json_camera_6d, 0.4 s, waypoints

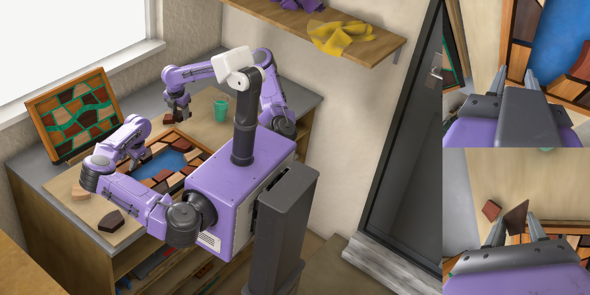R -163 -133 2216, 6 61 79, 86 37 -36, 46. L -339 53 2034, -28 58 76, 70 67 -25, 41. Base. Camera 1457, 5 -75 -65
{"right": {"position": [-0.163, -0.133, 2.216], "rotation": [0.513, -0.699, 0.499, 0.856, 0.374, -0.356], "gripper": 0.046}, "left": {"position": [-0.339, 0.053, 2.034], "rotation": [0.655, -0.466, 0.595, 0.703, 0.666, -0.251], "gripper": 0.041}, "base": [0.000, 0.000, 0.000]}

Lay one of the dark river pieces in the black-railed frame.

{"right": {"position": [-0.182, -0.042, 2.115], "rotation": [0.635, -0.634, 0.441, 0.767, 0.446, -0.461], "gripper": 0.043}, "left": {"position": [-0.343, 0.091, 1.966], "rotation": [0.641, -0.480, 0.599, 0.760, 0.510, -0.403], "gripper": 0.069}, "base": [0.000, 0.000, 0.000]}
